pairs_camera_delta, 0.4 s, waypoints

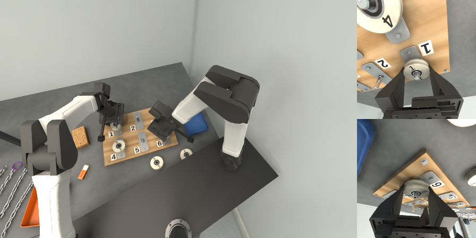R -67 75 778, -41 24 88, -51 74 -44, 60. L -324 31 802, 0 25 97, -100 2 -1, 59. Camera 1490, 0 -51 -86

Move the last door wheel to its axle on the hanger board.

R: position x=+0 y=-1 z=+0 rotation rx=+0.1 ry=-0.1 rz=+0.1 grip=+15 | L: position x=+0 y=+0 z=+0 rotation rx=-0.1 ry=+0.1 rz=+0.1 grip=+15
